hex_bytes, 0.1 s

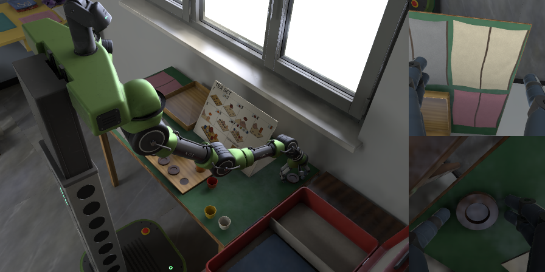R 415 1316 1106, 0 100 0, -99 0 -11, 74, tips 0 -46 145, 12 45 147, -12 45 147. L -518 1113 1598, 0 100 0, -65 0 76, 126, tips 0 75 145, 12 -74 147, -12 -74 147. Base. Camera 1338, 0 69 73, 100 0 0

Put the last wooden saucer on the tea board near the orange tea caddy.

80080080080080080099680081F8008007DE8008007DE800800800800800800800000800800800800800800800800800800800800
